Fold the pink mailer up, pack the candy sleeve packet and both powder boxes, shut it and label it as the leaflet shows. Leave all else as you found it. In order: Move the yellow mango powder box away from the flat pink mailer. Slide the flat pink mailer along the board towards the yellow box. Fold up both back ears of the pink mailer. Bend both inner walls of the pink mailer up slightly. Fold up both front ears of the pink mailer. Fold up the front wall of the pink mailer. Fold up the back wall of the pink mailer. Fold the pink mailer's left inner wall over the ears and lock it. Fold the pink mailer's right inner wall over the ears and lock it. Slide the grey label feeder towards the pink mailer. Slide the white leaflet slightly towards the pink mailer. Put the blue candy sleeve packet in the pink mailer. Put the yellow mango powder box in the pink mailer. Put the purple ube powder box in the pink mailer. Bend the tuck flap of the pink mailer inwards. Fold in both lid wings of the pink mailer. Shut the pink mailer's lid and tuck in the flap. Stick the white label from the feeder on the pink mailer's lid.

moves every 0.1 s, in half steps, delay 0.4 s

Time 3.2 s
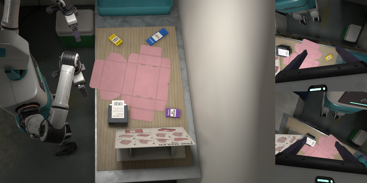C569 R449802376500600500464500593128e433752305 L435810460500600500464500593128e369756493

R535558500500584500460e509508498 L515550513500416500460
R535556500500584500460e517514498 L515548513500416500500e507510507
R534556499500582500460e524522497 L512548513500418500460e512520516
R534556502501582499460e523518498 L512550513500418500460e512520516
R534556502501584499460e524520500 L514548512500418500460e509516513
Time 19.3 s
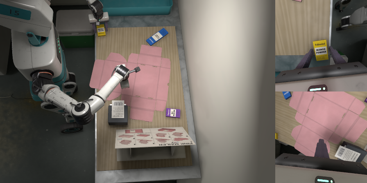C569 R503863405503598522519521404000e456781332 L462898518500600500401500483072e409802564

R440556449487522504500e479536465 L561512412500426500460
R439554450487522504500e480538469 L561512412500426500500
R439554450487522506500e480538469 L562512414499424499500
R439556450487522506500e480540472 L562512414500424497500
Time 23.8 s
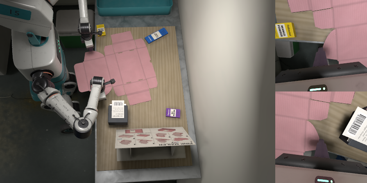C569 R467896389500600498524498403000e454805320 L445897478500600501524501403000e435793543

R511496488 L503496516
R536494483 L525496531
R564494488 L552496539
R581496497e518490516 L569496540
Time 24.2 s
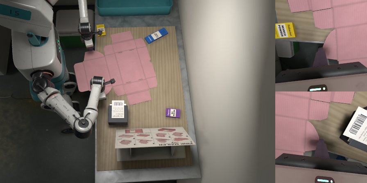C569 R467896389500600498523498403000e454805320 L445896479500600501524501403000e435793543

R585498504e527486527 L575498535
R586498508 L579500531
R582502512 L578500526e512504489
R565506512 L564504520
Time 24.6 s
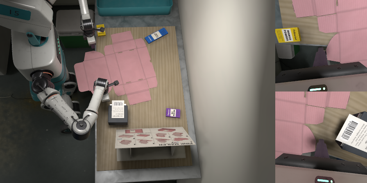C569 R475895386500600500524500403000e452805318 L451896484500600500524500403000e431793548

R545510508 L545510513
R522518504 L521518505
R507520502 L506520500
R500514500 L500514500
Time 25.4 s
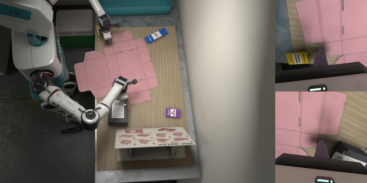C569 R499898389500600500524500403000e462805330 L473898493500600500524500403000e433797546

R495502518 L507502480
R496502520 L505502482
R496502514 L503502489
R497500511 L502500490
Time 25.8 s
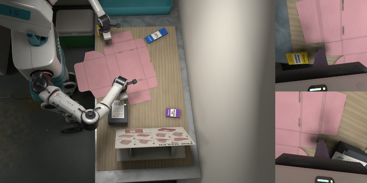C569 R499898390500600500524500403000e462805330 L474898492500600500524500403000e433797546

R497490511 L502490490
R495480513 L502480490
R492474515 L502474490
R486478518 L496476493496502498500
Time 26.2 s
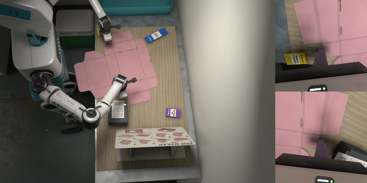C569 R499898391500600499523499403000e463805331 L474898491500600501524501403000e435797544

R471486524503504500500 L488486505497504500500
R452494533503506500500 L478494517497506500500
R443500535504506502500 L472500523497508500500
R447500534504506502500 L475500523496508498500
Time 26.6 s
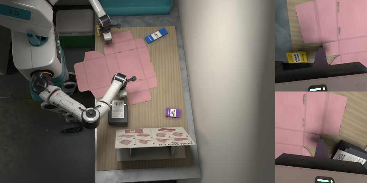C569 R498895392500600499523499403000e463803331 L474895491500600501524501403000e435795544

R465500524504504502500 L485498511
R484500515 L494498500
hold
hold
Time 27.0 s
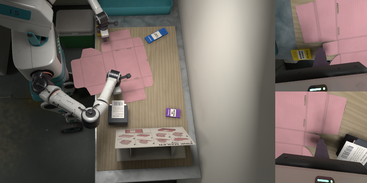C569 R489894397501600498519498402000e463802331 L469894496499600501519502402000e430794549

R496482517e501486504 L502482485e503486492
R496466525 L504466475
R494460532 L507460466
R494464538 L508464461
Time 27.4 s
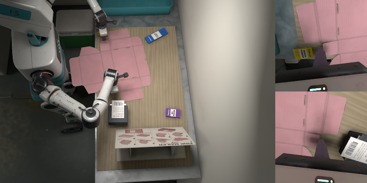C569 R486893398501600498518498402000e463802332 L468894497500600501518501402000e427794551

R494472541 L508470458
R494480544 L508480455
R494498546 L509498454
R492514551506500500500 L509512454494500500500
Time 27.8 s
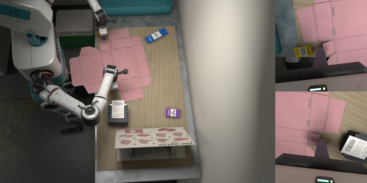C569 R485886402500600498518498402000e464799334 L469886494500600502518502402000e428791549

R490510555518500502500 L510508448483500496500
R489502559531500504500 L510502440471500494500
R489508559535500506500 L509508438464500493500
R490518558535500506500 L510518442464500493500e489536524
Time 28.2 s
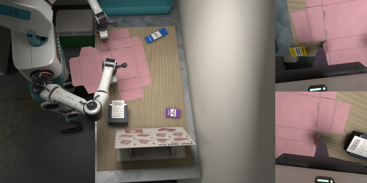C569 R484883411500600500518500402000e467796339 L471883485500600500518500402000e432788544

R492530551532500506500 L509530451468500494500e494534517
R492538542525500504500 L509538459475500496500e499542511
R494546532515500502500 L506546468485500498500e507538502
R496546522508500500500e505524506 L502546479493500498500
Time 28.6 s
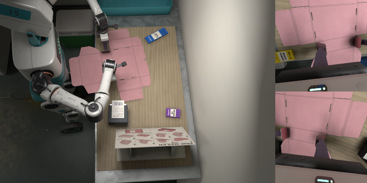C569 R482885423496598521517521404000e467801339 L473885472504598479518478404000e433794546

R498530510e504512504 L502530490
Re501502501
R499510501
R499504499 L500504500
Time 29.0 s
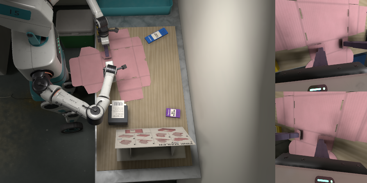C569 R480894432493593536517536408000e467809337 L474894464506593464517463409000e433802548

R502478487496500501500 L498478513504500502500
R504450469489500499500 L494450529511500503500
R508440447472500496500 L490440552525500504500
R511454428459500494500 L487454569541500506500
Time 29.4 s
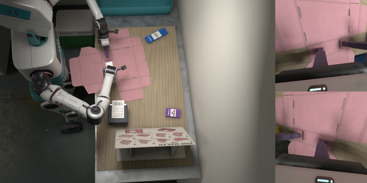C569 R480895432494593537517537409000e467810338 L474895463507593464517463409000e434803547

R515482419455500492500 L488482582545500508500
R515504419459500494500e506470522 L488502582541500509500
R510506448475500496500e502478511 L490506552524500505500
L496502520510500502500
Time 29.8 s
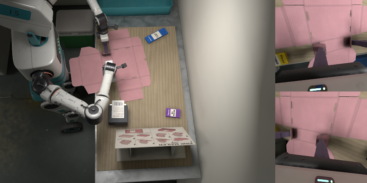C569 R481886424496597523517524404000e467804337 L473886471505597476518476405000e432797548

hold
hold
hold
hold
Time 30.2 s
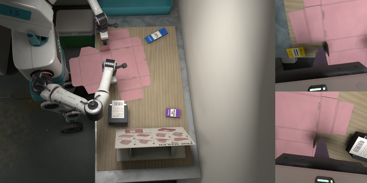C569 R484885411500600500518500402000e467797340 L470885485500600499518499402000e433790544

R534508469 L519508539
R567516437 L540516580
R580520425 L549520596e473516533
R579518426 L546518596
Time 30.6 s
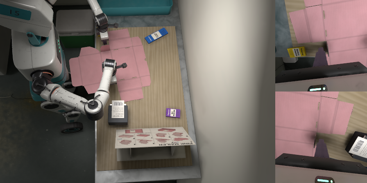C569 R484885411500600500518500402000e467797340 L470885485500600500518500402000e433790544

R579518426 L548516594
R577518427 L548518594
R576518431 L547520590
R568522438 L541522581
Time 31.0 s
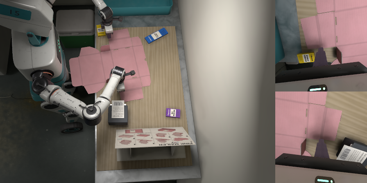C569 R498888398500600500518500402000e465800335 L479888501500600500518500402000e429793549

R540532467 L525532545
R512540495e508508512 L510540508
R500528506e507504510 L502528493e510508493
Le503496497
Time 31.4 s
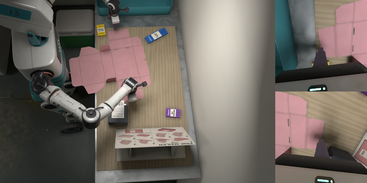C569 R514892383499600500518501402000e463804331 L488893521499600500518500402000e426797553

hold
hold
R498502507 L502502493
R498502513 L504502486
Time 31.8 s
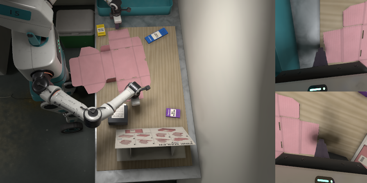C569 R517898381500600500518500402000e464806333 L491898524500600500518500402000e428801552

R496502520 L505502479
R496502520 L505502479
R498502515 L504502486
R498500513 L503500489
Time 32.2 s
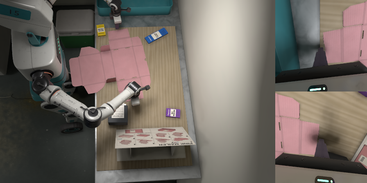C569 R517898381500600500518500402000e465806333 L491898524500600500519500402000e428801552

R498488513 L502488487
R496474514 L504474486
R496462520 L504460480
R496456525 L504456475
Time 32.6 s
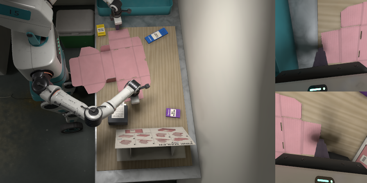C569 R517898383500600499518499402000e465806335 L491898522500600501519501402000e429801551

R494456535 L506456465
R492458542 L508458458
R490464552 L510464448
R492474551 L509474451
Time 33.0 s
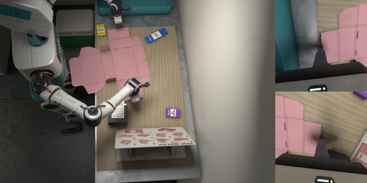C569 R517893383500600498517498402000e465804334 L491893521500600502519502402000e429799551

R496494517 L504494483
R504510478 L496510522
R508516455 L492516545
R509512454 L492512545
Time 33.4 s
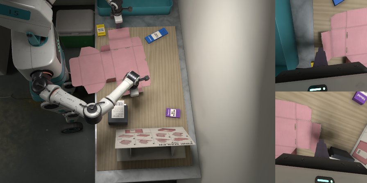C569 R516883390501600499517499402000e466800337 L493883514500600502519502402000e430794549

R504508469 L494506529
L497502511
hold
hold
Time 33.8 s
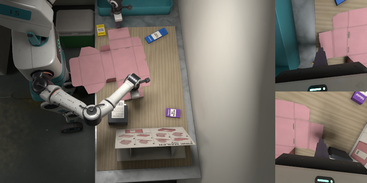C569 R517885385500600500518500402000e465801334 L492885520500600500518500402000e428795551

R537502526500500497500 L544502489500500497500e531498472
R575504553500500494500 L589504476500500494500
R590506564500500494500 L608508470502500493500
R585510564500500494500 L602512470502500493500
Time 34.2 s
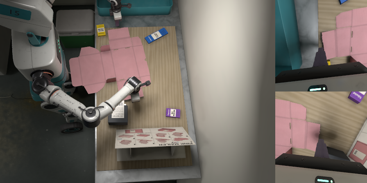C569 R517885383500600500518500402000e463802332 L491885522500600500518500402000e426796553

R569528564500500494500 L587528465
R552552561 L567552461
R529558541 L543558469
R512548522 L518548484
